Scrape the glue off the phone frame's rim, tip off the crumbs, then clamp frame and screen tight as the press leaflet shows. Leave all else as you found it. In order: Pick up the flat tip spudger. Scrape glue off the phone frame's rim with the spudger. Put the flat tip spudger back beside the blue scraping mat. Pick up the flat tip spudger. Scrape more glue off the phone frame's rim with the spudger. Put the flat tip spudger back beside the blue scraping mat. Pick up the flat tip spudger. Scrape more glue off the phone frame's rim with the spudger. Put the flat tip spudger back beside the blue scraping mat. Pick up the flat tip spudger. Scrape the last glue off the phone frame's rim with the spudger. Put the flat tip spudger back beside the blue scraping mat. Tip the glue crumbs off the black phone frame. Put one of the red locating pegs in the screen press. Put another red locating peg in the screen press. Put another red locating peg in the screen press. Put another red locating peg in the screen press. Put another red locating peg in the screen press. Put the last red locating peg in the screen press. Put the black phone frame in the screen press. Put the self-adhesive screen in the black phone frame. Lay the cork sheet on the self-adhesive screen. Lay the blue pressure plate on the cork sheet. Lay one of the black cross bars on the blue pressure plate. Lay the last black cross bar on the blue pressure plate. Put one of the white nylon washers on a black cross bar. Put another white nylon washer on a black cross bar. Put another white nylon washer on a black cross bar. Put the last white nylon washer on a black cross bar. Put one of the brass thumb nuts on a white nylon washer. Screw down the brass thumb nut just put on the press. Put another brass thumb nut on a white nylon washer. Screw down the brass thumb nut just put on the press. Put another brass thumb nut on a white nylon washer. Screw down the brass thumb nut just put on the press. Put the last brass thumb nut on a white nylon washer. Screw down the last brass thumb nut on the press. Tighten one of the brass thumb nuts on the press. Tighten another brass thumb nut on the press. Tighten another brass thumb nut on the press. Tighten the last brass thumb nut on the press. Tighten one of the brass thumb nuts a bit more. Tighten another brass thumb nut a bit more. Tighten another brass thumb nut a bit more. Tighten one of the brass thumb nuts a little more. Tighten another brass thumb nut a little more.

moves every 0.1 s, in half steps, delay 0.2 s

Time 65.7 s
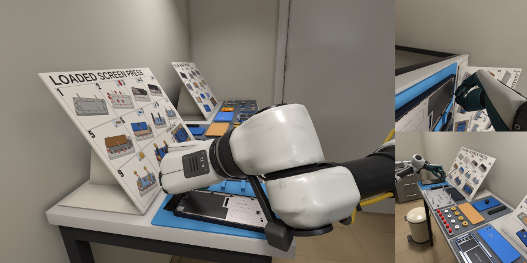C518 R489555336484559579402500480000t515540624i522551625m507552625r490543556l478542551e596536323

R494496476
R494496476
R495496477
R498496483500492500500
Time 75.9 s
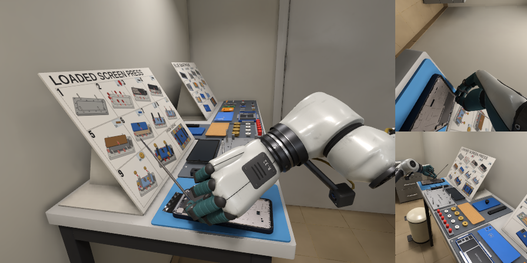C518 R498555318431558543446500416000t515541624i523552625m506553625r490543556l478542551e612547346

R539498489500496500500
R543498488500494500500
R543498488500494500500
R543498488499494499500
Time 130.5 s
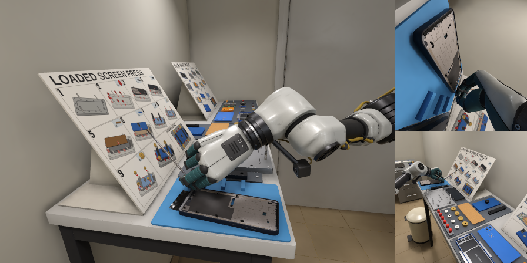C518 R493556340433559546444500417000t514541623i523552625m506552624r490543556l478542551e611537367

hold
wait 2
R504498502500502500500
R506498500
R507498499
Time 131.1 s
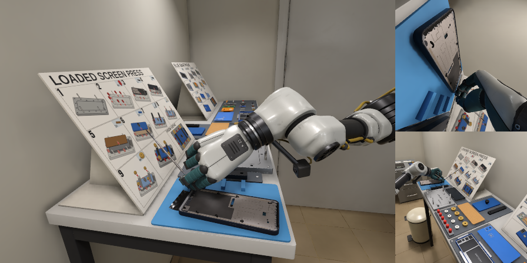C518 R493556340433559546444500417000t514541623i523552625m506552624r490543556l478542551e611537367

R507498499
R507498499
R507498499
R509498498
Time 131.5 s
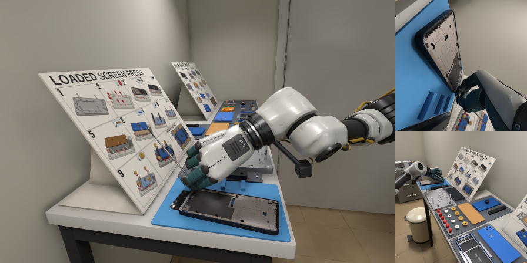C518 R494556340434559546443500418000t514541623i523552625m506552624r490543556l478542551e612538367

R509498498
R509498498
R507492496
R505486493
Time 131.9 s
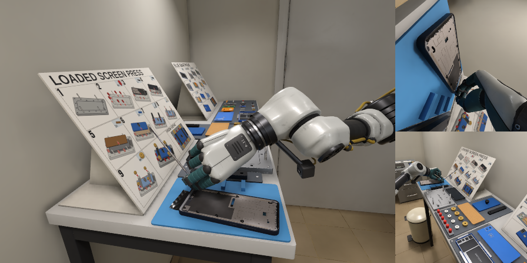C518 R495555340434559546443500418000t514541623i523552625m506552624r490543556l478542551e612538367

R499484487
R495488486
R496492490
hold
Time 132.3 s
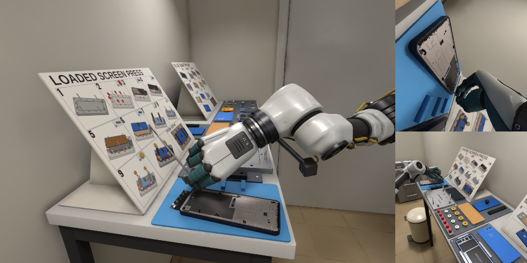C518 R495554338434559546443500418000t514541623i523552625m506552624r490543556l478542551e612538366

hold
R503496500
hold
hold
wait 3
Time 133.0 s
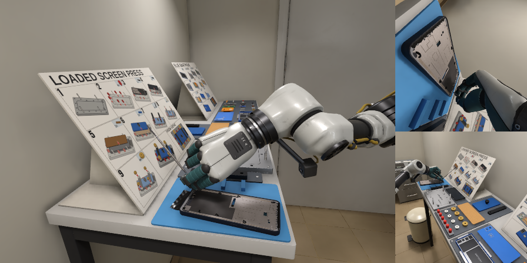C518 R494554337434559546443500418000t514541623i523552625m506552624r490543556l478542551e611539364

R518488502496494490500
R537480504492488477500
R545478505490486471500
R547480503489486470500
R544484503490486468500
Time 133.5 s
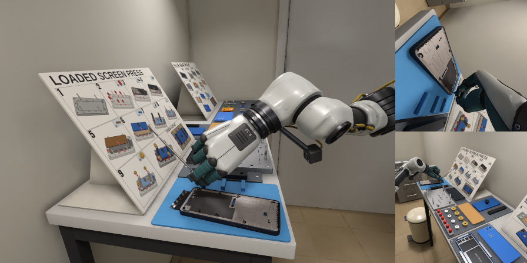C518 R499552338438567541448503415000t514541623i523552625m506552624r490543556l478542551e611534371

R544486503491486470500
R542490502490488471500
R544494503489488470500
R544498503490486468500t502511497
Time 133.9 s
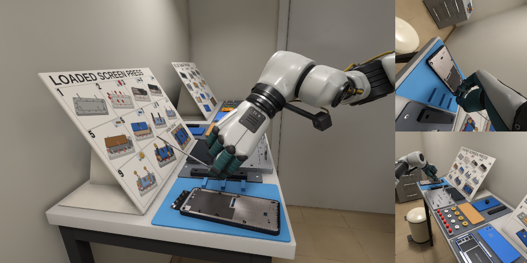C518 R508550338450581530457507410000t514541623i523552625m506552624r490543556l478542551e609518385

R544500503490486468500
R542504502489486470500
R541508503490488471500t503512496i499493498
R542510505490488471500
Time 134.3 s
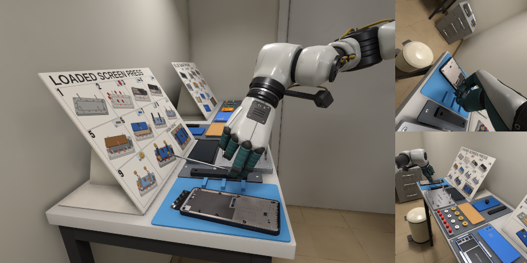C518 R517551338467592520468509406000t514540624i523551625m506552624r490543556l478542551e607497394

R541512503490488471500
R528514501494492481500
R514516498
R504512499
